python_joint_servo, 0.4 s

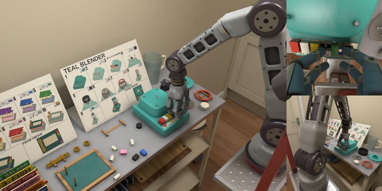R joints -17 17 122 2 49 100, 690 124 84, -15 -2 -99, 10 -99 0, 33, tips 18 -25 147, 18 24 146, -18 20 146, -18 -20 146. Torso joints 314. Base. Camera 139 881 924, 56 -54 -63, -68 -73 2
arm.servo_j([-0.300, 0.289, 2.137, 0.034, 0.862, 1.744])
arm.gripper.move(0.033)
arm.move_thumb(0.018, -0.025, 0.147)
arm.move_index(0.018, 0.024, 0.146)
arm.move_middle(-0.018, 0.020, 0.146)
arm.move_ring(-0.018, -0.020, 0.146)
torso.move(0.314)
base.move(0.000, 0.000, 0.000)

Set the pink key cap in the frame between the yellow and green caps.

arm.servo_j([-0.299, 0.269, 2.125, 0.033, 0.894, 1.744])
arm.gripper.move(0.003)
arm.move_thumb(0.018, -0.015, 0.144)
arm.move_index(0.018, 0.011, 0.142)
arm.move_middle(-0.018, 0.010, 0.142)
arm.move_ring(-0.018, -0.010, 0.142)
